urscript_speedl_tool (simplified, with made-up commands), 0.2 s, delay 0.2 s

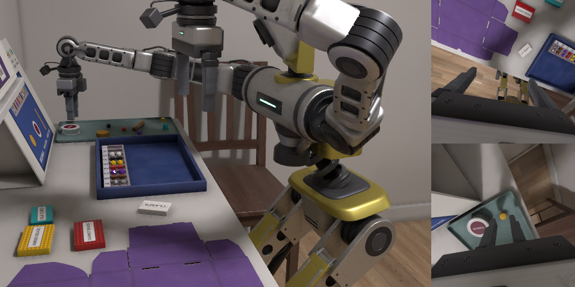R -433 413 1438, 0 100 0, 4 0 100, 28. L -31 193 810, 0 100 0, -40 0 92, 110. Base. Camera 456, 1 33 95, 100 -2 0

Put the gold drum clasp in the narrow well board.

right: speedl(in_tool([0.001, -0.004, 0.018, 0.00, 0.00, 0.00]), a=5)
right: rq_move(191)
left: speedl(in_tool([0.000, 0.000, 0.000, 0.00, 0.00, 0.00]), a=5)
left: rq_move(0)
set_base([0.000, 0.000, 0.00])
